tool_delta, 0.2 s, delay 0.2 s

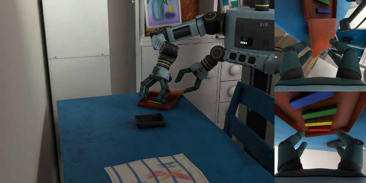R 55 525 1432, -35 82 -45, 78 0 -62, 77, tips 18 -46 131, 19 47 131, -19 46 131, -19 -47 131. L 203 514 1557, -68 70 20, -61 -70 38, 45, tips 19 31 131, 19 -30 131, -19 -30 131, -19 30 131. Camera 570, -1 33 94, 100 2 0

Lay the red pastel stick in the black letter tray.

R500500521499500499499t500500500i500500500m500500500r500500500 L500500500500500500501t500500500i500500501m500500500r500500500
